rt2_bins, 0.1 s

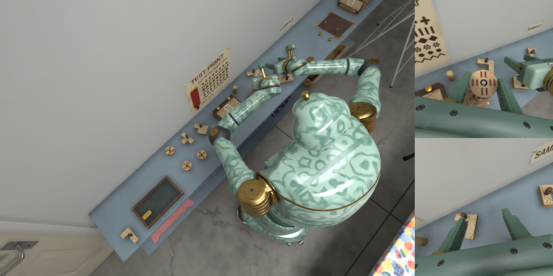R 589 -331 129, 79 -9 -61, -12 -99 0, 67. L 527 -172 203, 68 -37 -64, -48 -88 0, 48. Base. Camera 29 382 1182, 36 -15 -92, -57 -82 -9

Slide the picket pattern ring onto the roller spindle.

0 128 128 128 128 128 128 100 128 128 118 128 128 128 156 128 128 128
